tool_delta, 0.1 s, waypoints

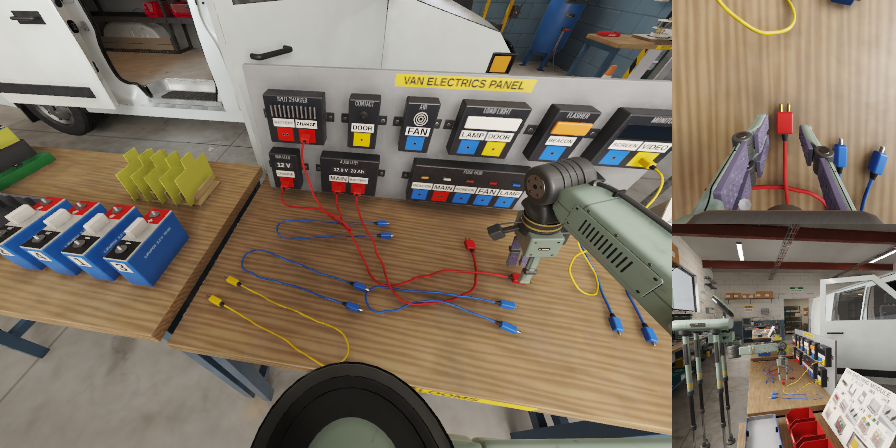R 432 483 323, 25 97 -5, -21 0 -98, 36. Base. Head 8 46. Camera 529, 0 72 70, 100 0 0

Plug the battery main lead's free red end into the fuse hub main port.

R494500521500500500500 B500500500 E501499
